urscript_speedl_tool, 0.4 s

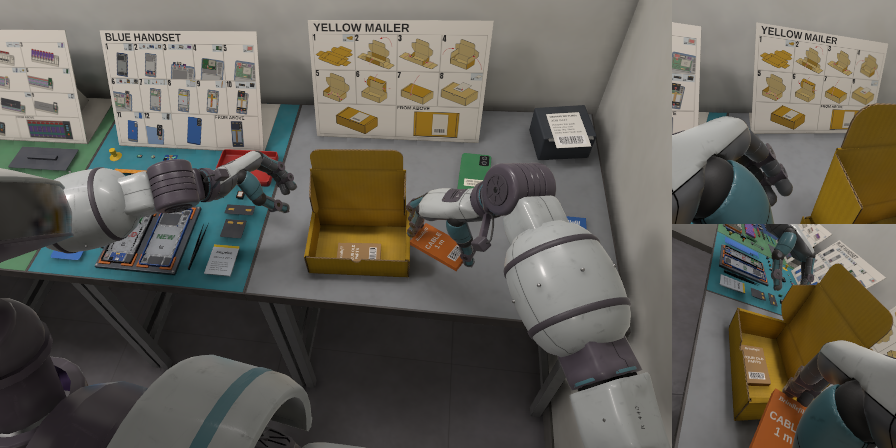R 118 870 599, 1 100 1, -76 0 65, 105, tips 21 -6 154, 29 120 156, 6 119 154. L -197 853 732, 63 77 -8, -12 0 -99, 36, tips 22 -30 153, 30 -86 155, 6 -86 155. Base. Camera 986, -8 79 60, 99 10 0

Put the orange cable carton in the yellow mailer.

speedl(in_tool([0.119, 0.189, 0.000, 0.01, -0.01, -0.71]), a=5) # right
rq_move(61) # right
set_thumb([0.000, 0.000, 0.000]) # right
set_index([0.000, 0.000, 0.000]) # right
set_middle([0.000, 0.000, 0.000]) # right
speedl(in_tool([0.000, 0.000, 0.000, 0.00, 0.00, 0.00]), a=5) # left
rq_move(178) # left
set_thumb([0.000, 0.000, 0.000]) # left
set_index([0.000, 0.000, 0.000]) # left
set_middle([0.000, 0.000, 0.000]) # left
set_base([0.000, 0.000, 0.000])
